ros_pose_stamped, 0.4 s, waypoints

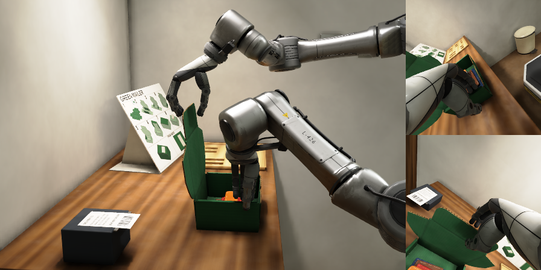R 714 3 274, 0 0 -100, 100 1 0, 37, tips 14 24 134, 25 77 135, 7 78 136, -11 78 132. L 559 140 91, 1 -1 -100, -2 100 -1, 36, tips 14 -24 134, 25 -78 135, 7 -75 135, -11 -79 131. Base. Camera 538 1118 463, 12 -97 -22, -99 -13 -1
right_pose: {position: {x: 0.7140, y: 0.0028, z: 0.2735}, orientation: {x: 0.705, y: 0.710, z: 0.000, w: 0.001}}
right_gripper: {position: 0.0371}
right_thumb: {thumb_x: 0.0142, thumb_y: 0.0241, thumb_z: 0.1342}
right_index: {index_x: 0.0246, index_y: 0.0773, index_z: 0.1352}
right_middle: {middle_x: 0.0065, middle_y: 0.0776, middle_z: 0.1358}
right_ring: {ring_x: -0.0115, ring_y: 0.0782, ring_z: 0.1318}
left_pose: {position: {x: 0.5594, y: 0.1402, z: 0.0910}, orientation: {x: -0.010, y: 1.000, z: -0.007, w: 0.006}}
left_gripper: {position: 0.0365}
left_thumb: {thumb_x: 0.0141, thumb_y: -0.0238, thumb_z: 0.1344}
left_index: {index_x: 0.0248, index_y: -0.0775, index_z: 0.1352}
left_middle: {middle_x: 0.0066, middle_y: -0.0755, middle_z: 0.1348}
left_ring: {ring_x: -0.0110, ring_y: -0.0786, ring_z: 0.1311}
base: {forward: 0.0000, left: 0.0000, turn_left: 0.000}

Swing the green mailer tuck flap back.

right_pose: {position: {x: 0.7150, y: 0.0030, z: 0.2730}, orientation: {x: 0.705, y: 0.710, z: -0.001, w: 0.001}}
right_gripper: {position: 0.0264}
right_thumb: {thumb_x: 0.0152, thumb_y: 0.0291, thumb_z: 0.1342}
right_index: {index_x: 0.0246, index_y: 0.0733, index_z: 0.1352}
right_middle: {middle_x: 0.0065, middle_y: 0.0716, middle_z: 0.1347}
right_ring: {ring_x: -0.0115, ring_y: 0.0709, ring_z: 0.1318}
left_pose: {position: {x: 0.5595, y: 0.1427, z: 0.0825}, orientation: {x: -0.013, y: 1.000, z: 0.002, w: 0.000}}
left_gripper: {position: 0.0407}
left_thumb: {thumb_x: 0.0139, thumb_y: -0.0243, thumb_z: 0.1344}
left_index: {index_x: 0.0248, index_y: -0.0777, index_z: 0.1352}
left_middle: {middle_x: 0.0055, middle_y: -0.0835, middle_z: 0.1388}
left_ring: {ring_x: -0.0113, ring_y: -0.0789, ring_z: 0.1311}
base: {forward: 0.0001, left: 0.0001, turn_left: 0.000}
